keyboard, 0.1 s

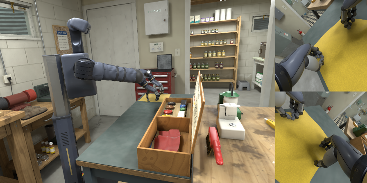R 102 437 1422, 1 100 0, 100 -1 -7, 56, tips 15 7 124, 21 76 125, 4 81 125, -12 75 122, -27 77 109. L 166 439 1592, 1 100 0, -85 1 53, 3, tips 18 -47 116, 21 -61 122, 4 -71 123, -13 -74 122, -27 -76 109. Base. Camera 432, -2 25 97, 100 7 0

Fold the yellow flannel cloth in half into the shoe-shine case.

R> a1 r2 w1 x47 thumb 1 10 -4 index -1 -5 -2 middle 0 -3 -1 little 0 -2 0 L> z26 thumb -2 15 5 index 0 -8 3 middle 0 -4 1 ring 0 -2 0 little 0 -2 0
